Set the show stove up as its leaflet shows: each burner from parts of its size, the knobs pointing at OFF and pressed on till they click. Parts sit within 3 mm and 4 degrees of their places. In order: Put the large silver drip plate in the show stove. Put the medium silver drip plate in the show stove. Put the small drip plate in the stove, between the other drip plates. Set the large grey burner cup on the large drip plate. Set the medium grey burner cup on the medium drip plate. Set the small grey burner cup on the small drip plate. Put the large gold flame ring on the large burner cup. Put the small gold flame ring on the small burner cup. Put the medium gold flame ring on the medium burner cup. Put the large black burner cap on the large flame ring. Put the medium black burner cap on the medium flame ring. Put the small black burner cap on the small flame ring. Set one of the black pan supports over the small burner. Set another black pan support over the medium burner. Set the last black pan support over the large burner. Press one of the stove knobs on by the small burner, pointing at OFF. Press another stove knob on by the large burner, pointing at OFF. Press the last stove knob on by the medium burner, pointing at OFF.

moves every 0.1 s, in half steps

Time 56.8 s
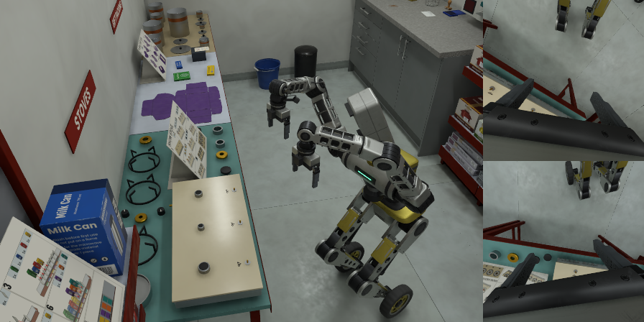C537 R524746623500600500552500415110e569718672 L544752548500600500552500415110e612714529

hold
R500496500 L500498500
R500490500e500490500 L500490500e500490500
R500478500e500478502 L500478500e500476500
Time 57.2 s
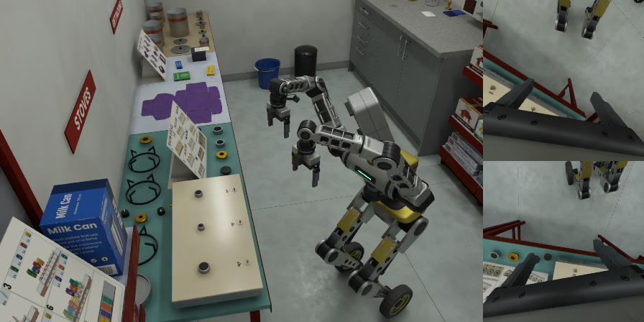C537 R524744623500600500552500415110e569717671 L544750548500600500552500415110e612714529

R500468500e500466502 L500468500e500466500
R500460500e500460500 L500460500e500462500
R500452500e500456496 L500452500e498460502
R500450500e500456496 L500450500e498460502
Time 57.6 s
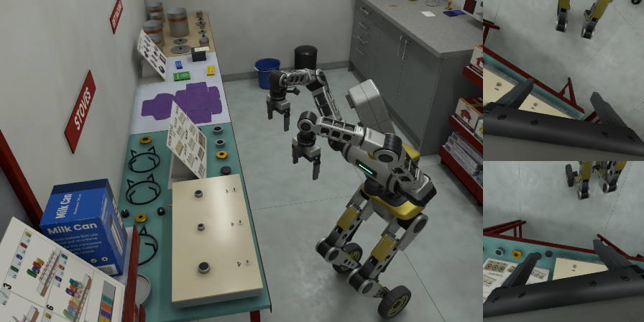C537 R524734623500600500552500415110e569708671 L544740548500600500552500415110e611705529

R500452500e500458498 L500452500e498460502
R500458500e500458498 L500456500e500460502
R500462500e500460500 L500462500e500460500
R500462500e500460500 L500462500e500460500
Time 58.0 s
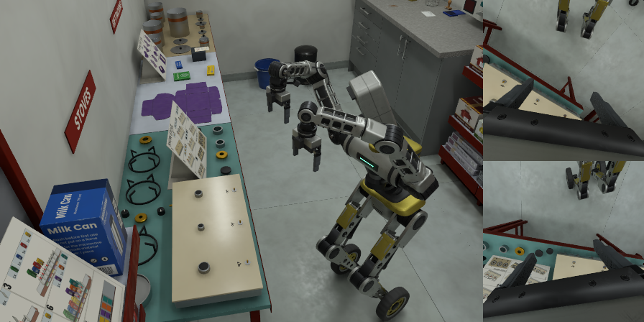C537 R524725623500600500552500415110e569699671 L544731548500600500552500415110e611697530

R500462500e500460502 L500462500e500460498
R500460500e500460500 L500460500e500458500
R500458500e500458500 L500458500e500460500
R500460500e500460500 L500460500e500460500
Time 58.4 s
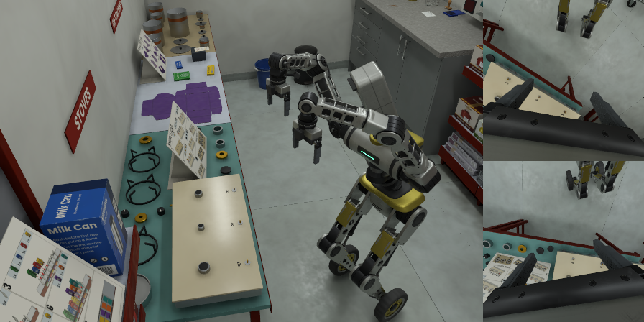C537 R524717623500600500552500415110e569690671 L544723548500600500552500415110e611688530

R500460500e500460500 L500462500e500460500
R500462500e500460502 L500462500e500460498
R500460500e500460500 L500458500e500458500
R500460500e500460500 L500460500e500458500
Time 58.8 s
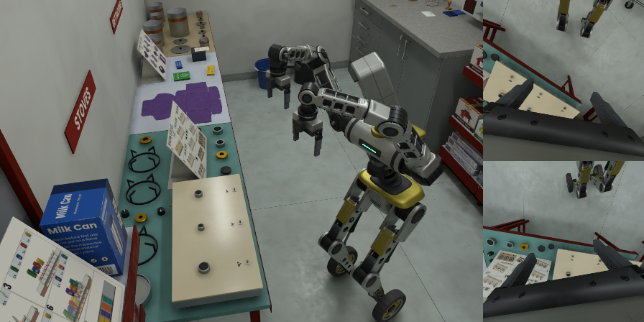C537 R524708623500600500552500415110e569681671 L544714548500600500552500415110e611679529

R500460500e500460500 L500460500e500458500
R500460500e500460500 L500460500e500458500
R500458500e500460500 L500458500e500460500
R500460500e500460500 L500462500e500460500
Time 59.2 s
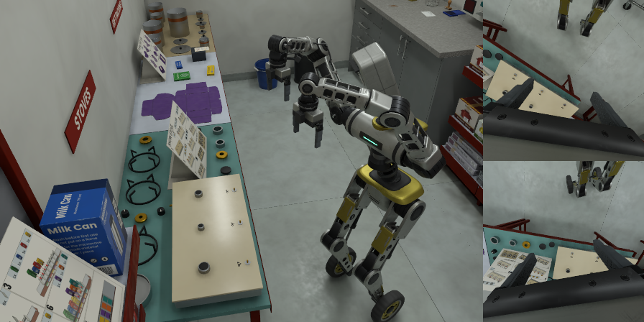C537 R524699623500600500552500415110e569672671 L544705548500600500552500415110e611670529

R500466500e500462502 L500466500e500460498
R500474500e500464506 L500472500e502458496
R500484500e500476504 L500482500e502472498
R500494500e500492502 L500494500e502490500
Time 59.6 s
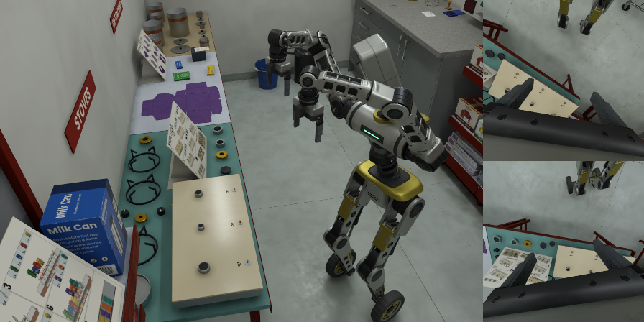C537 R524693623500600500552500415110e569665672 L544699548500600500552500415110e612662529

hold
hold
hold
L502498498
L516500484e515492476
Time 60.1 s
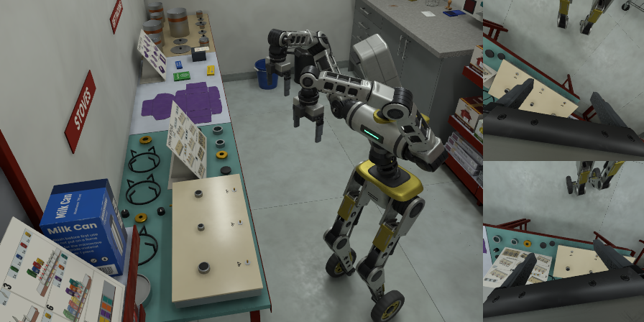C537 R524693623500600500552500415110e569665672 L545699548500600500552500415110e612662529

L533500465e531488451
L550498443e552482438
L562498432
L570498426e568494422
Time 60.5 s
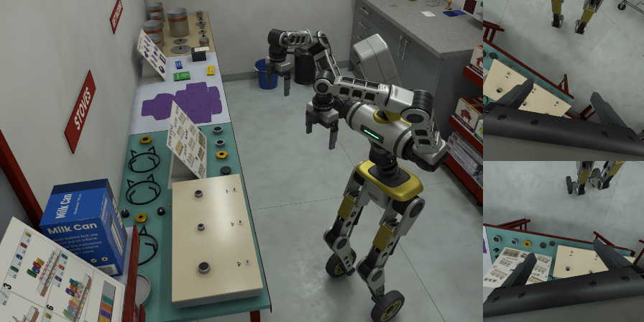C537 R524693623500600500552500415110e569665672 L556699535500600500552500415110e622658516

L572498424
L570500422
L570500424
L570500424e566522432
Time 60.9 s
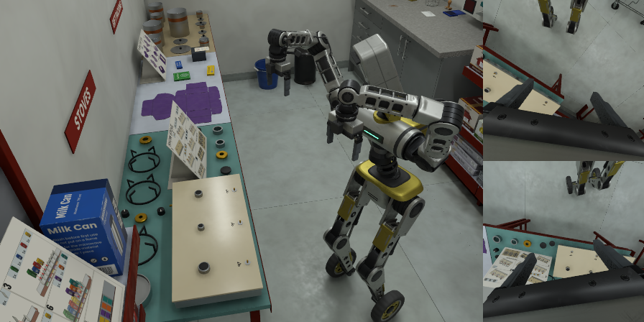C537 R524693623500600500552500415110e569665672 L572699518499600500552500415110e638660500

L572498424e566528438
L570500422e568528450
L570500422
L570498424e560542450
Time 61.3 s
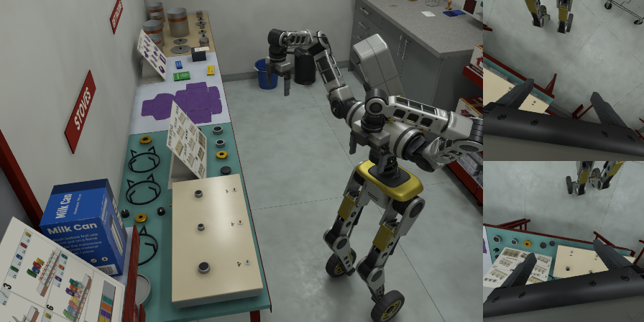C537 R524693623500600500552500415110e569665672 L588699501499600500552501415110e653666488

L570500424
L570500426
L566500430
L552498444e540528487
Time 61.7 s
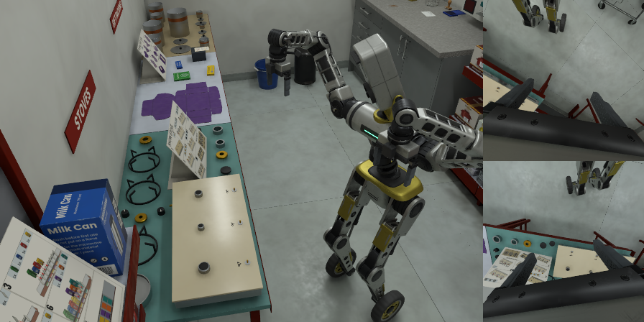C537 R524693623500600500552500415110e569665672 L601699487499600500552501415110e665677479

L537498459e532510501
L519498481e518500505
L506500494e506498502
hold
hold
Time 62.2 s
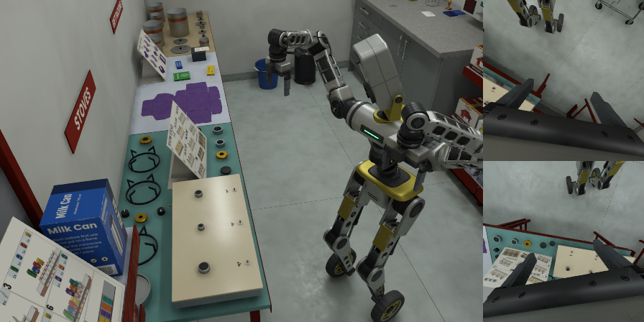C537 R524693623500600500552500415110e569665672 L606699482500600500552500415110e670678479

hold
R500500498498500500500
R500500496494502500500
R502500490490506500500
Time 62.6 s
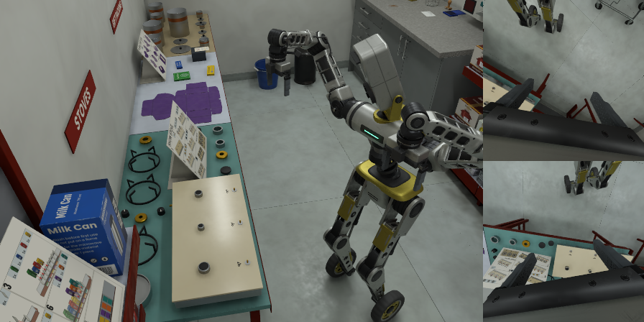C537 R524693622500600497551498414110e569666672 L606699482500600500552500415110e670678479

R502500484484508500500
R503500480478512499500e510508516
R503498474470516499500e513510520
R505494468464518497500e511514524
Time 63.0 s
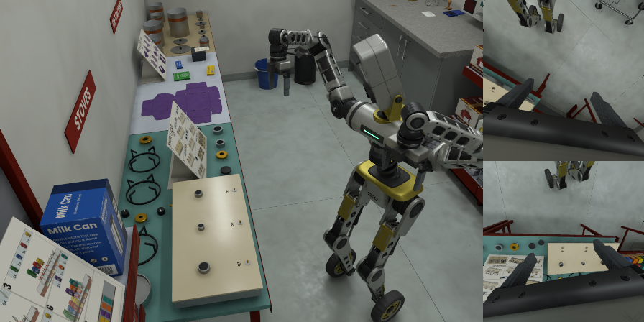C537 R524693617499598478542481411110e571667675 L606699482500600500552500415110e670678479

R507488462460520493500e509518528
R509480458454524491500e509522530
R509470454448526486500e511528532
R511460452443528480500e509532534
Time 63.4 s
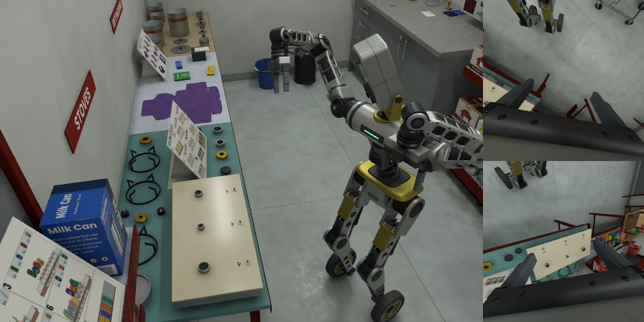C537 R526689609500586450526451417110e573672682 L606699482500600500552500415110e670678479

R511448454439530472500e509534536
R511434458433530466500e507538536
R511422462429530460500e507544536
R509410472427528450500e503546534
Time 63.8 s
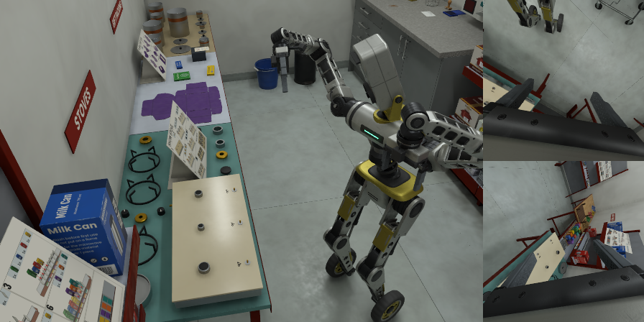C537 R529672598502545411486412455110e575680690 L606699482500600500552500415110e670678479

R504400486426524440500e499550532
R498394500424520432500e495554530
R492394514424514424500e491556528
R483398530424506416500e487558524
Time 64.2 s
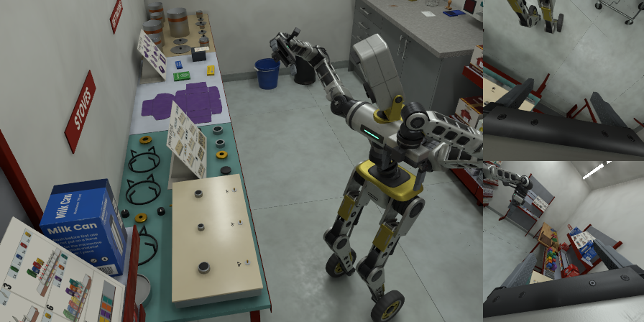C537 R528652599499496400442419504110e574691696 L606699482500600500552500415110e670678479

R473408541425498408500e483558518
R463422549427490402500
R452440551429482396500
R445460546433474390500
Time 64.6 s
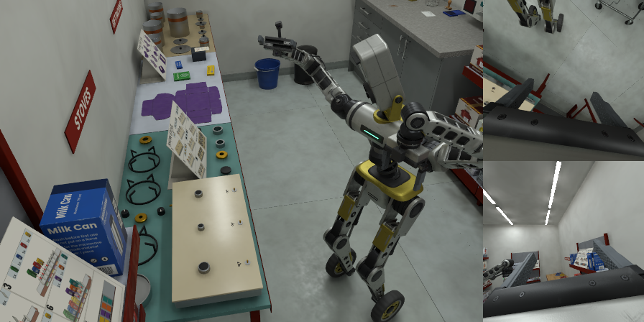C537 R519634610479446418403502523110e570704699 L606699482500600500552500415110e670678479

R439482540435464386500
R435504530437458384500
R432528514440454380500
R432550496444452376500
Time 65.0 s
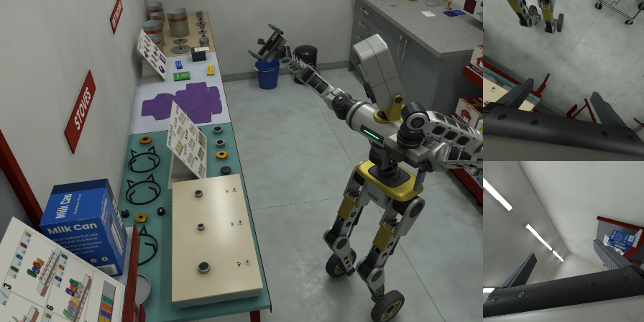C537 R505637615450444434444579475110e563714698 L606699482500600500552500415110e670678479

R433572478450452376500
R435598460456456375500
R444626442466464373500e457520473
R458650427478472375500e455516469
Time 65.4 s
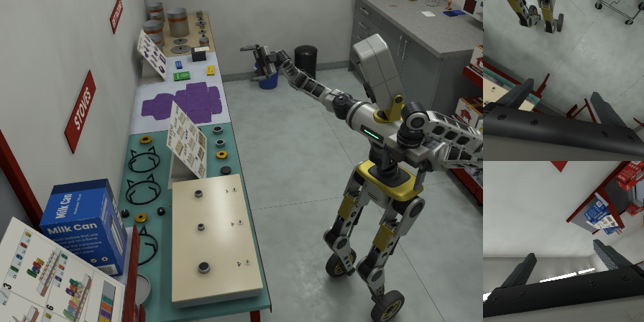C537 R492660605433481428538575445110e553719693 L606699482500600500552500415110e670678479

R478666417492478380500e455510467 Le502496500
R503676416505484386500e455506463 Le500498504
R526672425519490397500e455502461 Le500502504
R546668439529494405500e459496457
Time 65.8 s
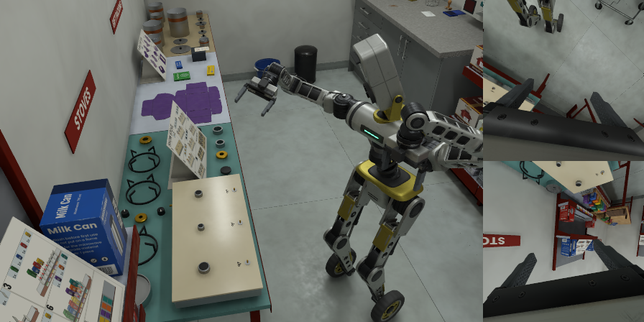C537 R494698587449538423586522454110e544720685 L606699482500600500553500415110e670677480

R559656456537498415500e463494459
R565642474542502427500e467490461
R562622494546504441500e471486461
R554604508547504453500e473486461
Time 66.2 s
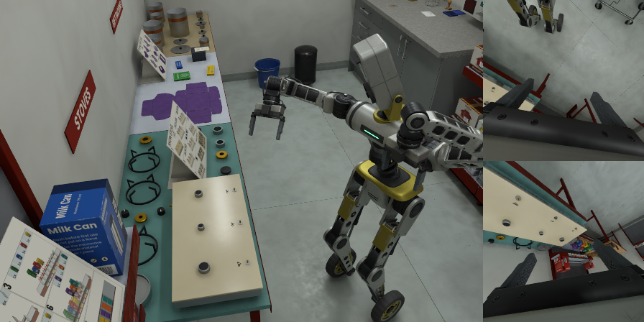C537 R506725583475575439589492455110e537718677 L606699482500600500552500415110e670677480

R546588517547504463500e477490467
R535576523545504473500e481486469
R527564527541504481500e485488474
R521552527536504485500e487488476
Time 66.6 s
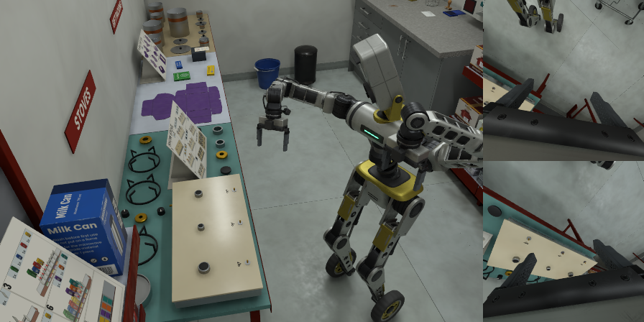C537 R515743588494596472585490448110e533716671 L606699482500600500552500415110e670677480

R515542526534502489500e489490480
R511534526530500493500e491492482
R509528522524500495500e492494484
R507522520520502497500e494494488
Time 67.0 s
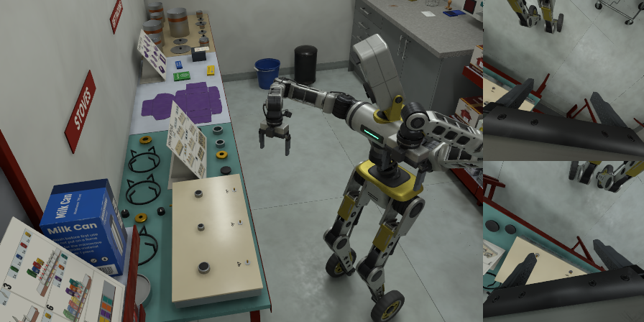C537 R518750593499600491584496446110e531714667 L606699482500600500552500415110e670678480

R504516516516500498500e496494492
R502510510510500498500e498492494
R502506506506500498500e498496494
hold
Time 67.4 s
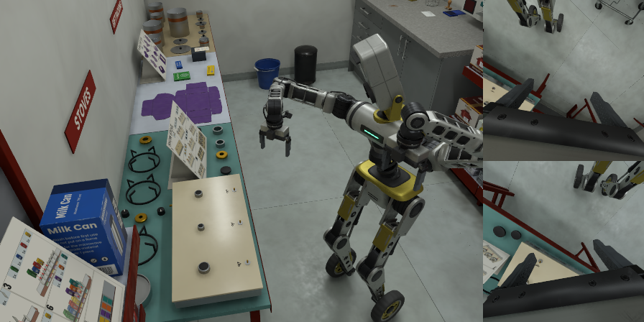C537 R518752596500600500584500445110e530713665 L606699482500600500552500415110e670677480

hold
R482512511500504500460
R461528523500512500460
R443542534500532500460
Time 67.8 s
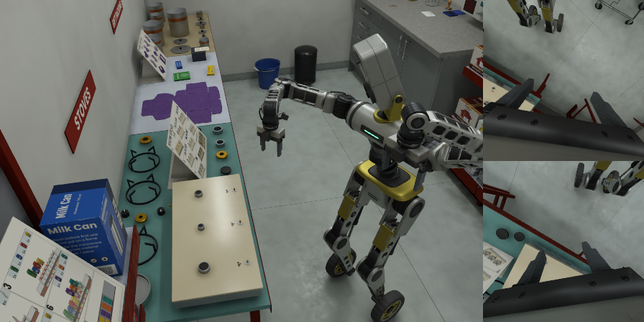C537 R513757599500600500579500439057e531714667 L606699482500600500552500415110e670677480

R433548540500552500460
R431550542500566500466
R431550540500570502500
R431552540500566502500
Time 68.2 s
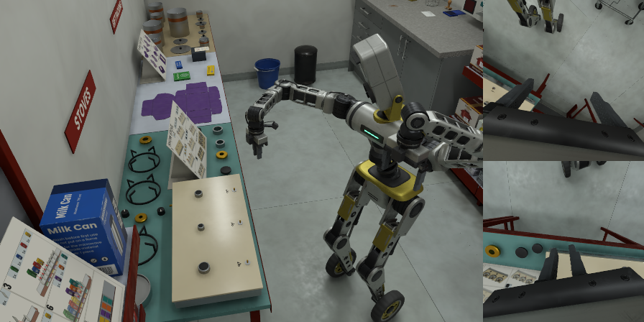C537 R497768608500600500541500409022e532719670 L606699482500600500552500415110e670677480

R431550540500558502500
R441542534500540500500
R459530525500518500500
R478516513500506502500
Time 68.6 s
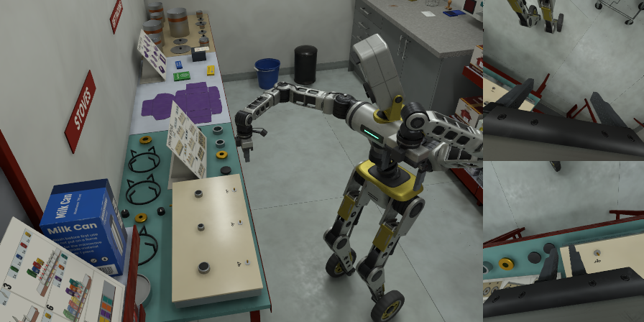C537 R487775614501600500518500402022e532721670 L606699482500600500552500415110e670677480

hold
hold
hold
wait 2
B506500498
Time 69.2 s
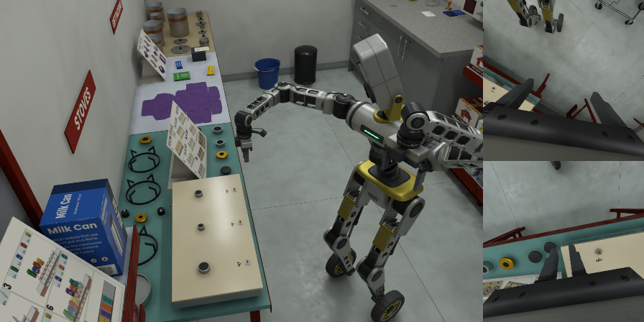C537 R486776615500600500517500401022e532722670 L606699482500600500552500415110e670677480

B517500496
B529500492
B540500489
B549499487
